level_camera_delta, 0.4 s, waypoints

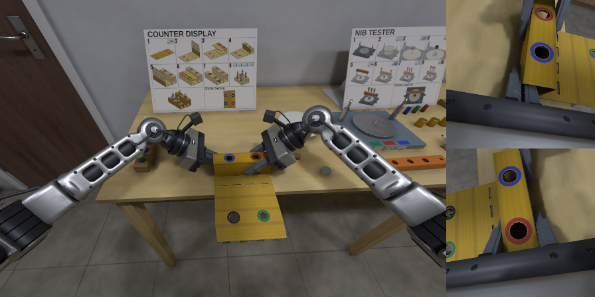R 73 399 339, -71 70 -4, -5 0 100, 39. L -3 402 353, 82 57 5, 6 1 -100, 2. Base. Head 0 45. Camera 1206, 0 70 71, 100 0 0

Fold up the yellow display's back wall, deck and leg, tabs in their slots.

R500507499499500499494 L500502500499500500498
